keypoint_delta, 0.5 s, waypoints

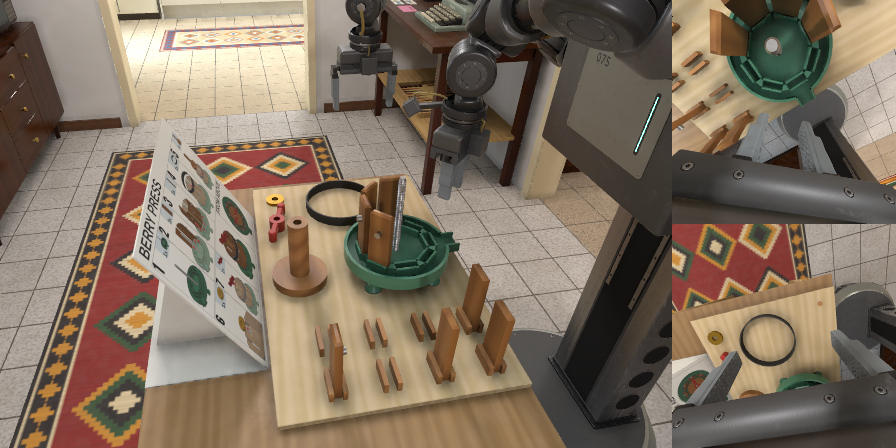R 63 439 1044, 0 100 0, 98 0 19, 110. L 203 459 729, 0 100 0, 57 0 82, 38. Base. Camera 672, 1 60 80, 100 -1 0

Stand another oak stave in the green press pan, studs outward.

R499500500501501500501501500 L531530382523501468478500531 B500500500
